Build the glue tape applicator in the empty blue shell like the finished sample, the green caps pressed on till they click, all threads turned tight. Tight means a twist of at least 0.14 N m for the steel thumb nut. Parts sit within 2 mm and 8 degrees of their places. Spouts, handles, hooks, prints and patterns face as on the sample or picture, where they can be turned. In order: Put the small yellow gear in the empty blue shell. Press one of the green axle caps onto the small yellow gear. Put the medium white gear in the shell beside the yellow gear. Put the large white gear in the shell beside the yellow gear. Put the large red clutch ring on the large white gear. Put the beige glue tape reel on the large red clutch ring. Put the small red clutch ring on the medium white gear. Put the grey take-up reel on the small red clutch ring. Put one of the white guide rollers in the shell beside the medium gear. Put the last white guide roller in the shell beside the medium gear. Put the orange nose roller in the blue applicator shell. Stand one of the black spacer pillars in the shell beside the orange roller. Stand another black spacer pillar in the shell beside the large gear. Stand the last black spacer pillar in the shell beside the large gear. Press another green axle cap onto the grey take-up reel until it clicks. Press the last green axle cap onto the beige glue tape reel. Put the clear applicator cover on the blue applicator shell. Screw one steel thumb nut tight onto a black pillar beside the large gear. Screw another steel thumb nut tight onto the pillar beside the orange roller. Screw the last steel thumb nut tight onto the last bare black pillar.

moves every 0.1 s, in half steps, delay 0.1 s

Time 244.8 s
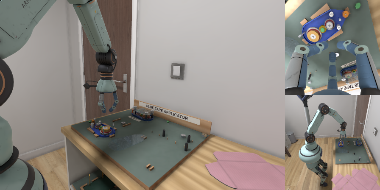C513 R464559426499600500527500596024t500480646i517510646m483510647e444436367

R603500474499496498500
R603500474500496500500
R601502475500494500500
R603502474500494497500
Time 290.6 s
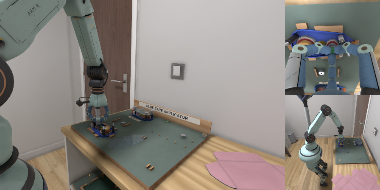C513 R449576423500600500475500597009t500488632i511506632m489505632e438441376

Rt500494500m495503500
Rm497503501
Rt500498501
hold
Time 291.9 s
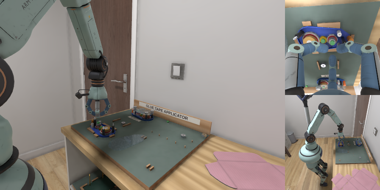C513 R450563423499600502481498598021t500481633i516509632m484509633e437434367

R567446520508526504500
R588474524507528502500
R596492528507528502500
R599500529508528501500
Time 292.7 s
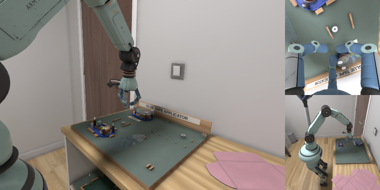C513 R486556434498599513520487597021t500481633i516509632m484509633e451439367

R599500529510528500500
R599502529508528501500
R596502528508526501500
R599502529508526501500
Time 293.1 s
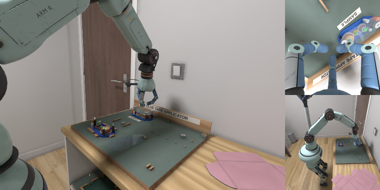C513 R511556441500598521542481589021t500481633i516509632m484509633e464449370

R599500529508528501500
R599500529510530500500
R596504528510528500500
R576524521510528503500
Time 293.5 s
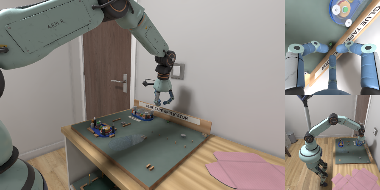C513 R530555446503597526558477578021t500481633i516509632m484509633e472458372

R552544516508526501500
R526548508507518500500
R507540502504508499500
R500522500
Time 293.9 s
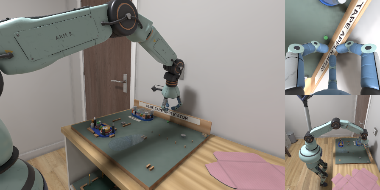C513 R540565449506595530570474567021t500481633i516509632m484509633e479470375

hold
hold
hold
R500516500
R498532501
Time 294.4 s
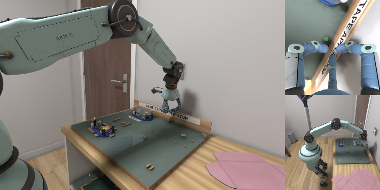C513 R540566449506595531570474567021t500481633i516509632m484509633e479471375

R498542501
R501546502
R501548502500500500500m499502501
R502544503i500502501m499503501
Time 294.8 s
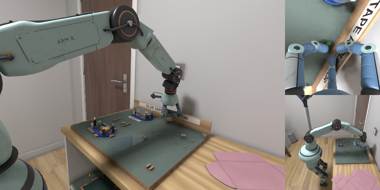C513 R539575449507595531570474566020t500481633i516508632m484507632e480476376

R502536503
R502526503m500503500
Rm500503500
Ri499503501m500503500
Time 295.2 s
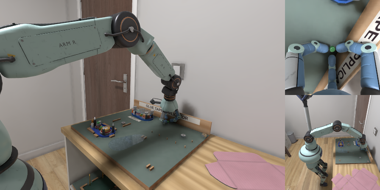C513 R539581449507595531570473566021t500481633i517508633m483509633e481478377

R505502504
hold
Rt500505500i494499500m505499500
R502502503i494498499m505498500
R500502500t500505500i494498499m505498500
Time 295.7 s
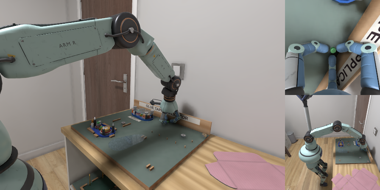C513 R539582449508595531570473566018t500484633i515508634m485508633e481478377

Rt500505500i494498499m505498500
Rt500504500i495498500m505498500
Rt500505500i499500500m505497500
Rt500505500i500501500m501500499
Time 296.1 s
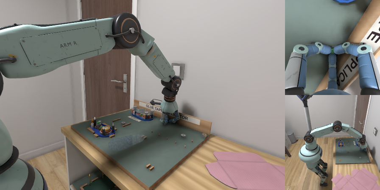C513 R539582449507595531570473566007t500490633i510506633m489506634e481478377

Rt500501499i497499498m503499498
R496502498t500502497i495497497m505496496
R494502495t500503496i493496495m507495494
R491502492i494496496m507496495
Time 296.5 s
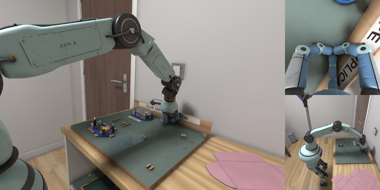C513 R539582448507595531570474566004t500492632i508505632m491506633e481478377

R492500489t500504498i494497497m506497496
R492498489i495497497
R490500490t500503501i498499502m503498501
R490500490t500503501i498498502
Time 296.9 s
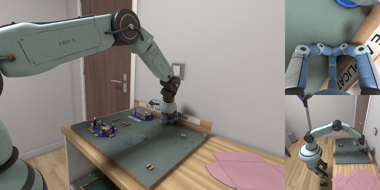C513 R537582446507595531570474566000t500493631i506504631m493504632e480475376

R491500492m504498500
Rt500503498i497498498m504498497
R499500498t500504497i496497497m505497496
hold
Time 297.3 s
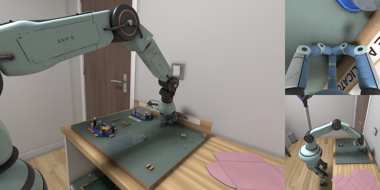C513 R535582445507595531570474566000t500493634i506504634m493504634e480473376

hold
R498484497t500502498i498499498m502499497
R498468494497500500500t500492499i507504499m494504499
R505464484491500502500t500482500i517510499m484509499
R518470474484500505500t500482500i518510500m482511500
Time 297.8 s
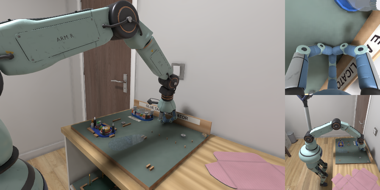C513 R535579444507595530570474567001t500492633i507504633m492505633e479471375

R531482462475500506500t500484500i515508500
R538494457470500507500m492504500
R534500465469500505500
R527502473471500504500
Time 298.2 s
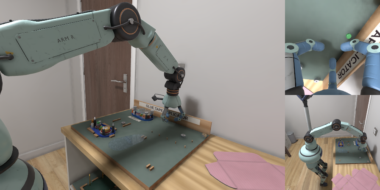C513 R541574436503599514571488570042t500471633i525514632m475515633e481474374

R514500485482500503500
hold
R502500499
hold
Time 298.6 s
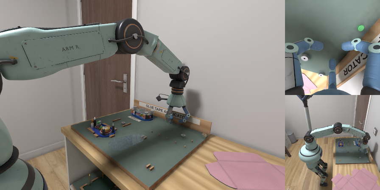C513 R544574431500600500571500570045t500469633i527515632m473515633e484483376

Rt500498501i505503505m495503505
Rt500492509i512507513m488507512
Rt500474513i521512512m479512512
Rt500467510i529517508m471517508
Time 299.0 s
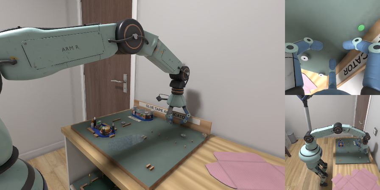C513 R544575431500600500571500570062t500464639i535520641m465520641e484483376

Rt500462505i532519503m468519503
Rt500476502
Rt500485500
Rt500493499i504502500m496502500
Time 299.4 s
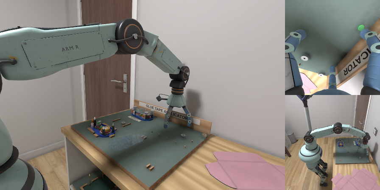C513 R544575431500600500571500570142t500423648i569540647m431540647e484483376

hold
hold
hold
R499504498
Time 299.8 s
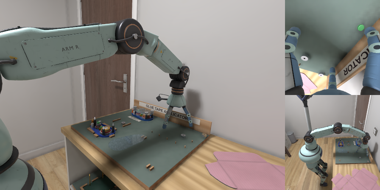C513 R544575431500600500571500570142t500418646i571541647m429541647e484483376

R498508497
R499510496
R500510497
R499510498
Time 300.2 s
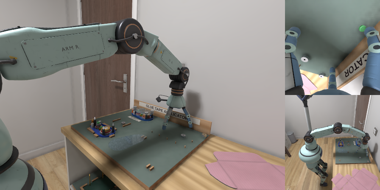C513 R544576431500600500571500570142t500418646i571541647m429541647e484483376

R499510498
R499512498
R500512500
hold
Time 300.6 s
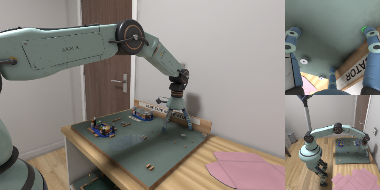C513 R544578431500600500571500570142t500418646i572541647m429541647e484483376

R500498500i499500500
hold
hold
Ri499500500
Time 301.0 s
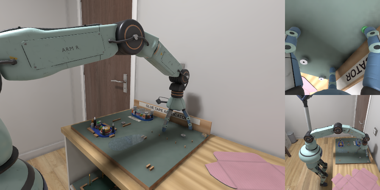C513 R544578431500600501571500570142t500418646i571541647m429541647e484483376

hold
hold
R500502500
R499504498
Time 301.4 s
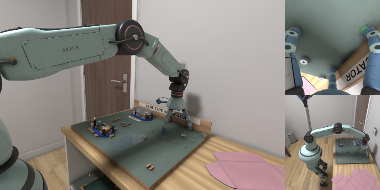C513 R544578431500600501571500570142t500418646i571541646m429541647e484483376

R496504495
R493504490
R490502490i499498501
R490502490
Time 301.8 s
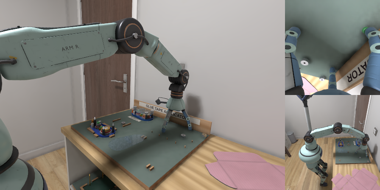C513 R543579430500600501571499570142t500418646i572543646m429541647e484482376

R490502490i498497501
R489502488
R490502490i497497502
R490502490
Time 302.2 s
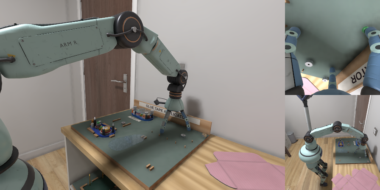C513 R541579427500600501571499570142t500418646i572542646m429541647e483477374

Ri497497502
R498502497i496497502
hold
R500502500
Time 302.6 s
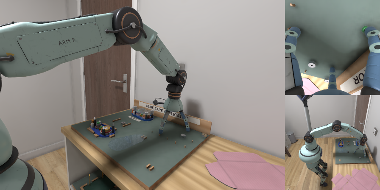C513 R540579426500600501571499570142t500418646i572541646m429541647e482476374

Ri496498502
Rt500506500i493496501m505497500
R500498500t500512500i489494500m511494500
R500494500t500512500
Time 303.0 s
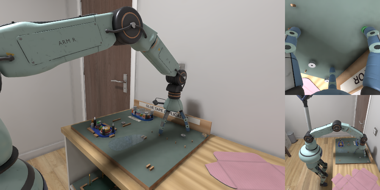C513 R539579426500600501571499570142t500419647i571540647m430540647e482476374

R499488506t500510500i490495500m508495499
R498484511t500506500i490495500m509495499
R496488515497502500500t500505500i490495500m509495500
R494496519t500505500i490495500m510494500
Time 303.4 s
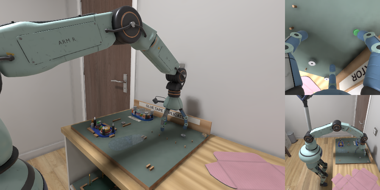C513 R539576427500600500571500570113t500434647i555532647m445532647e481475375

R494500522t500506500i490494500m511494500
R496500521t500507500i490494500m510494500
R494500519t500508500i490494500m510494500
R494500519t500509500i490494496m510494495
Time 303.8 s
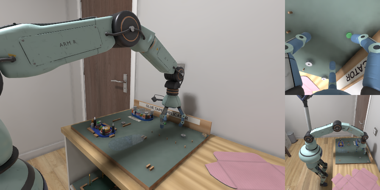C513 R538576431500600499572501570093t500440647i545526647m455526647e481478377

R493500520500502500500t500509500i490494492m510494492
R494500522t500508500i488493487m511494487
R496500521t500511495i490494489m510494490
R494500519t500512492i491495494m510495494
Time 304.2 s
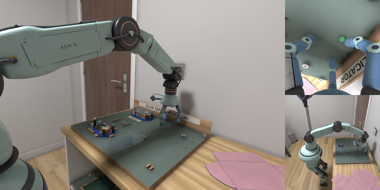C513 R537576437500600499572500569061t500452647i529517637m470517636e480481379

R493502520t500512489i491495498m509495498
R494500522500502500500t500513490
R496500521t500510494m505497500
R494502519t500507497i496497500m504497500
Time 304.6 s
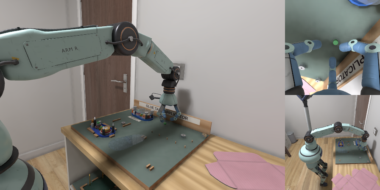C513 R535575441500600499573501568035t500469634i520511633m480512633e479485382

R494502519t500505499i497498500
R494504519t500504500
R495510514500502500500t500504500
R499516508t500503499i498499499m502499499
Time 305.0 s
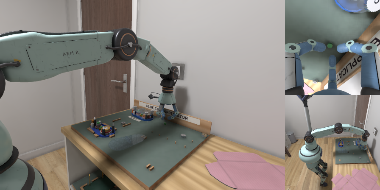C513 R534576445500600499573501568026t500476633i517509633m483509633e479489384

Rt500504498i495498497m505498497
R500504500t500501499i498499499m502499499
Rt500503499i496498498m504498498
Rt500500501i501500501m499500501
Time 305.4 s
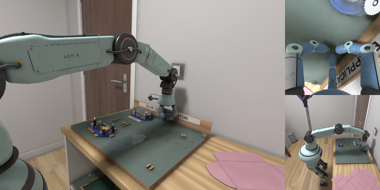C513 R534578446500600499574501568019t500479631i514508631m486508631e479491384

R502500499t500502501i503501501m497502501
R503502490m497502502
R501506482
R501514482i501501501
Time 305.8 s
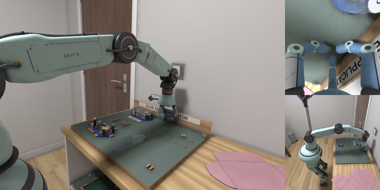C513 R535579444500600499574500568021t500481632i516509632m484509632e479490384

R502522489501500502500
R501522494
R500516497
hold
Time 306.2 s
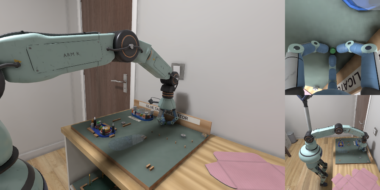C513 R535583442499600500573501568021t500481632i516509633m484509633e480489383

R500502500
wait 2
Rt500505500i496497500m504497500
hold
Rt500505500i495497500m504497500
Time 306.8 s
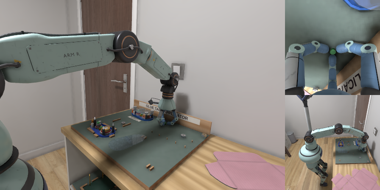C513 R535583442499600500573501568017t500484633i515508633m486508633e480489383

Rt500504500i495498500m505498500
Rt500504500i495498500m505498500
Rt500500499i498499498m502499498
Rt500502498i495497496m504497496
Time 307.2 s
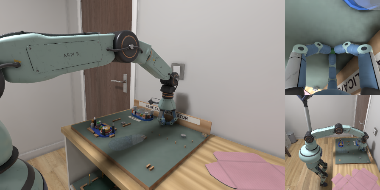C513 R535583442499600500573501568010t500487633i511506634m489506634e480489383

Rt500504496i493496493m507496493
Ri493496495m507497495
hold
Ri494497496m506497496
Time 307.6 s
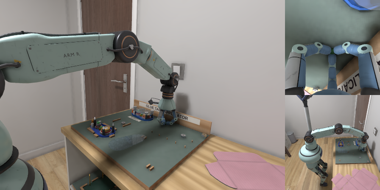C513 R535583442499600500573501568008t500488632i511506632m489506632e480489383

hold
hold
R500488500
R500472500
R500448500
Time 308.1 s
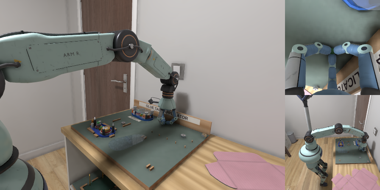C513 R535581442499600500573501568008t500488631i511506632m489506632e480489383

R497428500500502500500
R478422491
R456428481500504500500
R430450470
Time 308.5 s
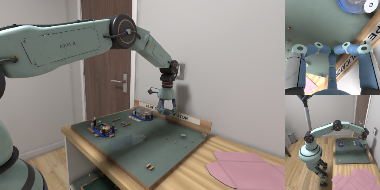C513 R531567441500600500574500567008t500488631i511506632m489506632e477478381

R410480462498502501500
R403496460498504501500
R402500458
R402500456498504501500
